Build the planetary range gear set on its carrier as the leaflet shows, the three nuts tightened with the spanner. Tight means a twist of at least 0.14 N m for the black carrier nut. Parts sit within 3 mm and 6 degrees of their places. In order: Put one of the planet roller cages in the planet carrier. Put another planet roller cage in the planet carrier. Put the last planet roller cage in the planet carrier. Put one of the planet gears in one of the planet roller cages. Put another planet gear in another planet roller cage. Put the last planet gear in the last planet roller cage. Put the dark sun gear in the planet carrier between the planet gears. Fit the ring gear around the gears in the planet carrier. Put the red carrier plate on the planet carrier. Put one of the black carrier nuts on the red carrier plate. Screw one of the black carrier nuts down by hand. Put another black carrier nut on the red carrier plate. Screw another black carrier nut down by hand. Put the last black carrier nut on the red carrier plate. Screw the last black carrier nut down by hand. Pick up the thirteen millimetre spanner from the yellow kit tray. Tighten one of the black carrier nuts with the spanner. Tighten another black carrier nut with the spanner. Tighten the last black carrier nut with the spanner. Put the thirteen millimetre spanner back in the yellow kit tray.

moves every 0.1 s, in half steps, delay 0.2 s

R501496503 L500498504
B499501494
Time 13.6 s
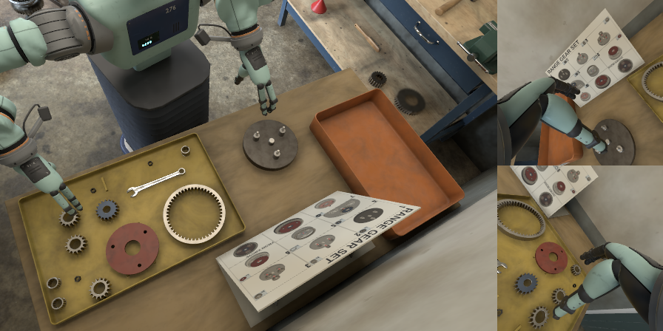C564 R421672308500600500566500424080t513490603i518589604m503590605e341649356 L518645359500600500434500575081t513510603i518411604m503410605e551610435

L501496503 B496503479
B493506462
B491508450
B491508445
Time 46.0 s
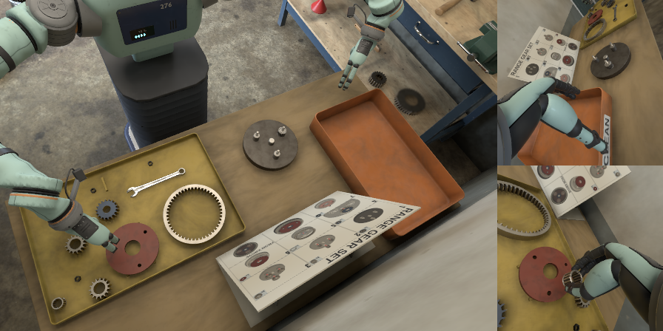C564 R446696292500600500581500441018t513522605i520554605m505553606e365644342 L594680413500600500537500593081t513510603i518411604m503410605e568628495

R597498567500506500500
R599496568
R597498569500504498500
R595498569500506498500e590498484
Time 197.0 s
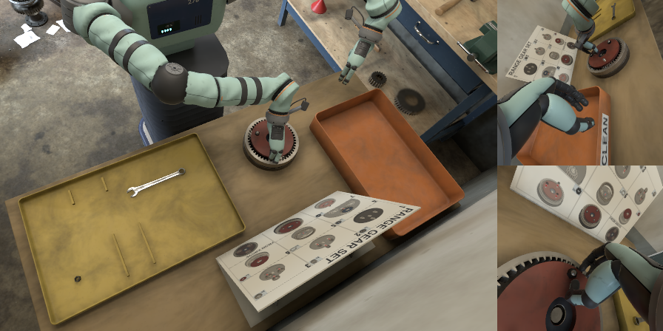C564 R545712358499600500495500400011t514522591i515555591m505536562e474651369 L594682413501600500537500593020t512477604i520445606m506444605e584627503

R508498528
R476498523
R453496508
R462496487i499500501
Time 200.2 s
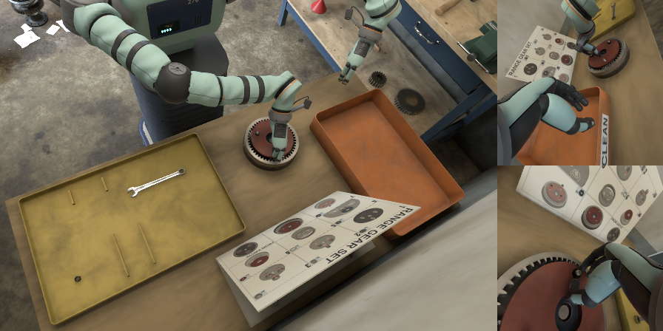C564 R546711360499600500495500400009t515524590i514555592m505536562e475652370 L594682413501600500537500593020t512477604i520445606m506444605e584627503

R496498499t499500500i500501500
Rt499497500i499504500
hold
Ri500504500
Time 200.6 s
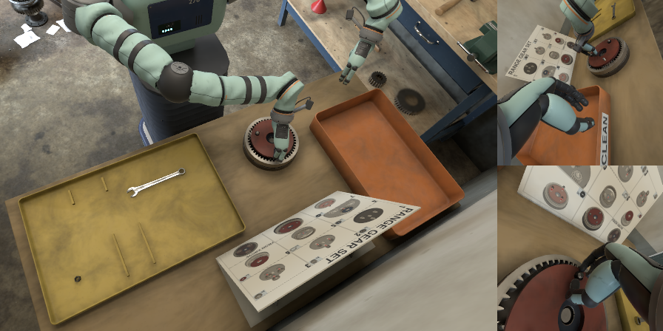C564 R546712360499600500495500400010t514523590i514555591m505536562e475652370 L594682413501600500537500593020t512477604i520445606m506444605e584627503

hold
hold
R498496502i500500501
R498492502i500499500
R496474501
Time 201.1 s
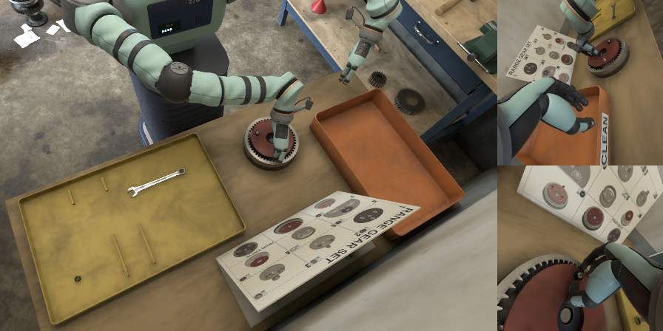C564 R546712360499600500495500400014t514521590i514559591m505536562e475652370 L595682413501600500537500593020t512477604i520445606m506444605e584627503

R492452500
R480430489500500498500
R463420475
R432446454
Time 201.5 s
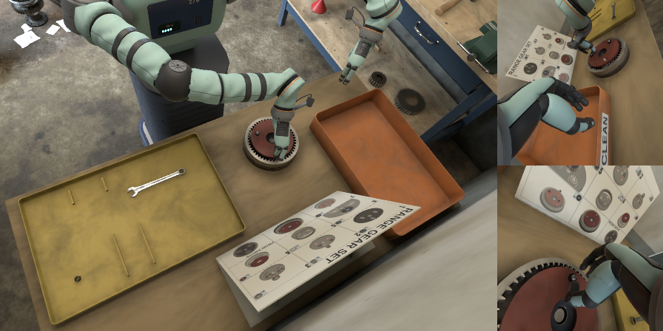C564 R545705359500600500495500400014t514521590i514558591m505536562e472646368 L595682413501600500537500593020t512477604i520445606m506444605e584627503

R408480436
R397496430
R395498429
R397498430
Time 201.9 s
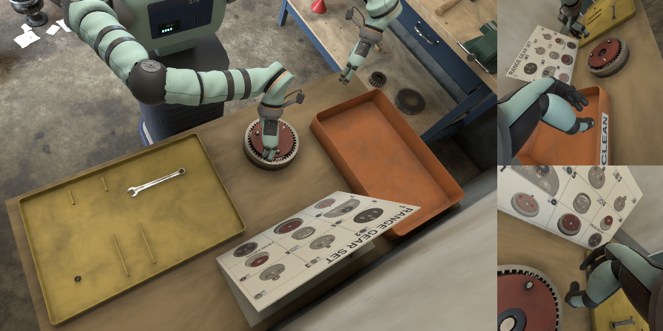C564 R530696348501600500495500400014t514521590i514558591m505536562e455640354 L594682413501600500537500593020t512477604i520445606m506444605e584627503

R397498430
R397498430
R397500428
R397500428
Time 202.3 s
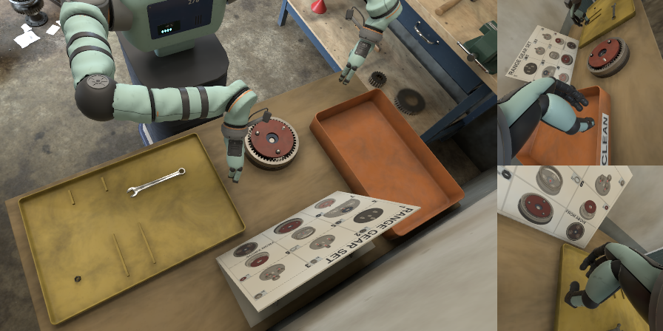C564 R508696332501600500495500400014t514521590i514558591m505536562e432640344 L594682413501600500537500593020t512477604i520445606m506444605e584627503

R397498430
R399500430500498502500
R399500430
R399500430500500500500
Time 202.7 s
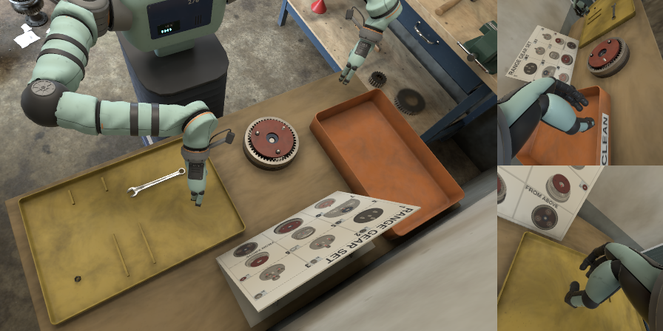C564 R486696316501600500496500400014t514521590i514558591m505536562e409641343 L594682413501600500537500593020t512477604i520445606m506444605e584627503

R399500430
R397500430
R399500430
R399500430
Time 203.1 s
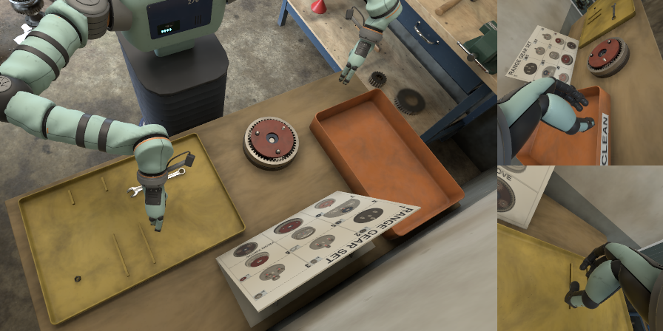C564 R464697300500600500496500400014t514521590i514558591m505536562e391643347 L594682413501600500537500593020t512477604i520445606m506444605e584627503

R399502430
R401500430
R400502432
R402506433
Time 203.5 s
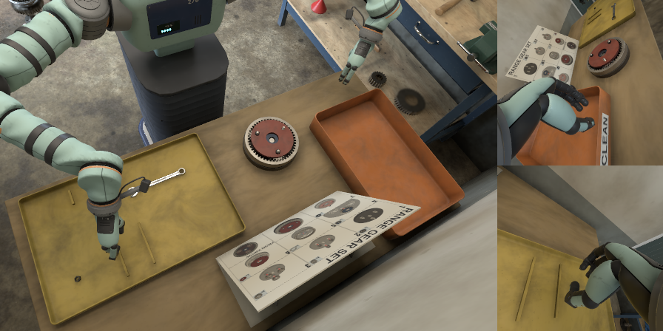C564 R442697284500600501496501400014t514521590i514558591m505536562e380644351 L594682413501600500537500593020t512477604i520445606m506444605e584627503

R411514439
R436536457
R465554476
R486550491
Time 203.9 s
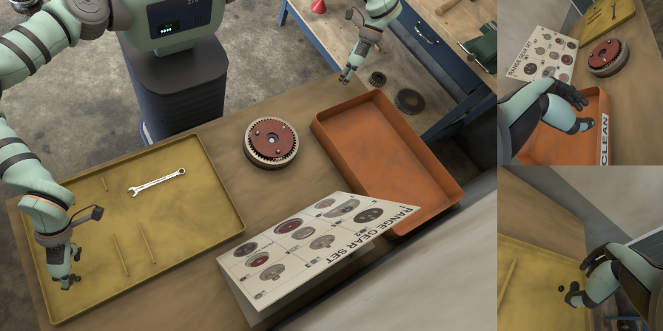C564 R421701269501600501496501400014t514521590i514558591m505536562e378647352 L594682413501600500537500593020t512477604i520445606m506444605e584627503

R498534500
R502514502
R499502504
hold
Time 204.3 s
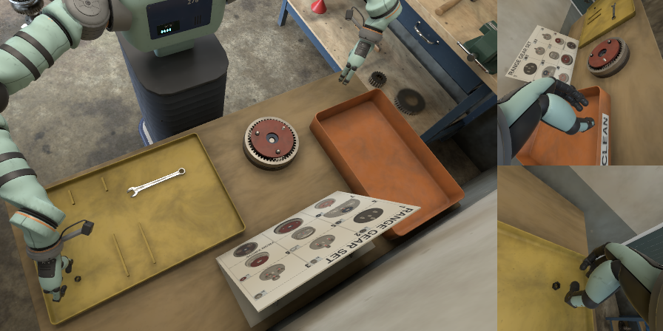C564 R418710267500600500496500400014t514521590i514558591m505536562e378651352 L594682413501600500537500593020t512477604i520445606m506444605e584627503

hold
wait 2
R502496502
R503496503
hold
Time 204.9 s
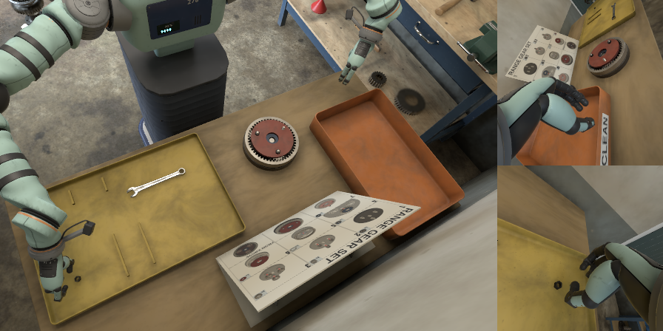C564 R419711267500600500496500400014t514521590i514558591m505536562e378651352 L594682413501600500537500593020t512477604i520445606m506444605e584627503

hold
hold
R497518505500498500500
R496540507
R497546505e509516496
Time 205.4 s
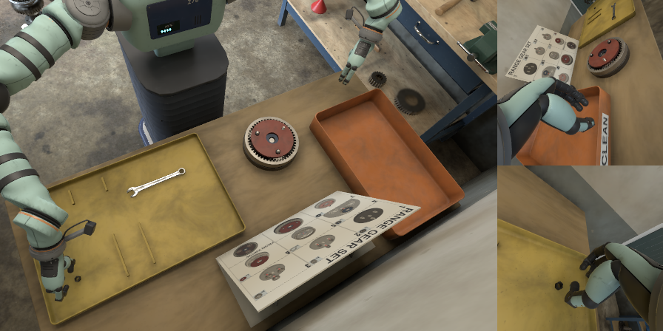C564 R419711267500600500496500400014t514521590i514558591m505536562e378652352 L594682413501600500537500593020t512477604i520445606m506444605e584627503

R499546504
R500536502
R500526502498500502500
R499512504
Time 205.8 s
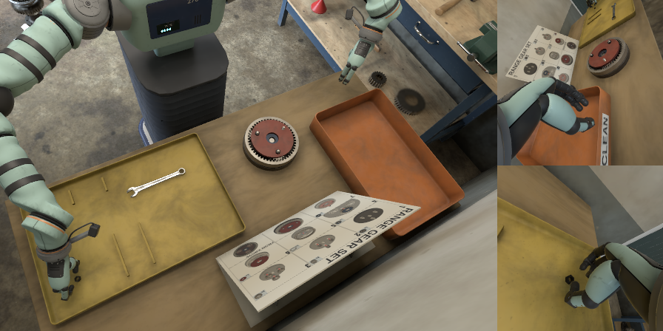C564 R419722268500600500497500400014t514521590i514558591m505536562e380655351 L594682413501600500537500593020t512477604i520445606m506444605e584627503

R499502504500500500500
hold
hold
Rt501502500i500498501
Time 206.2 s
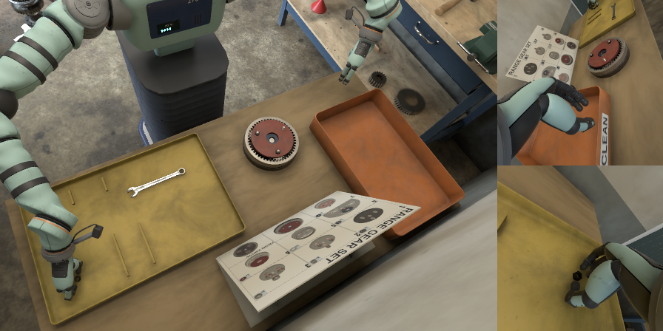C564 R419724268500600500497500400013t514521590i514558591m505536562e380656351 L594682413501600500537500593020t512477604i520445606m506444605e584627503

Rt501504500i500496501
hold
Ri500496501
Rt500502501i500496501
Ri500496501
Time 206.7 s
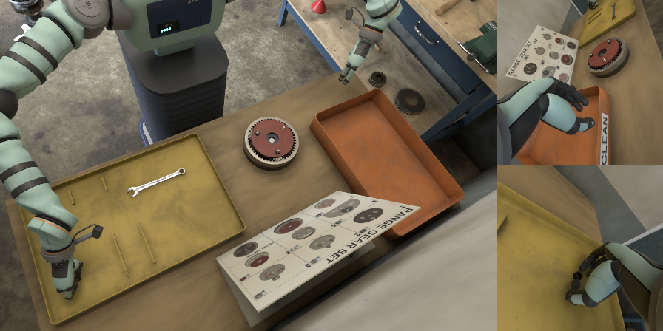C564 R419724268500600500497500400008t515525590i515555591m505536562e380656351 L594682413501600500537500593020t512477604i520445606m506444605e584627503

Rt500502500i500496501
Rt500502500i501496501
Rt500501500i500500501
Rt500500499i500499499m500500499
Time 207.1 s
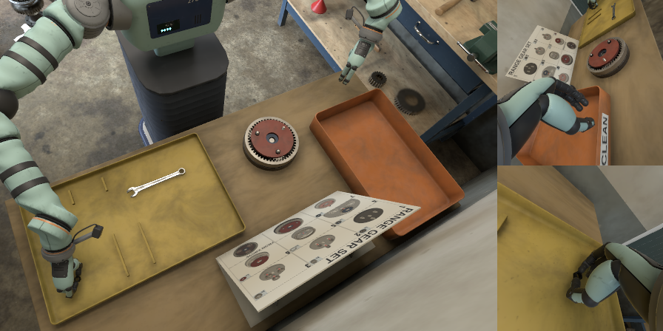C564 R419724268500600500497500400004t515526590i515550591m505536562e380656351 L594682413501600500537500593020t512477604i520445606m506444605e584627503

R498500502m500500498
R498490502t500501500i500498500m500500497
R498476502t500502500m500500497
R500456502
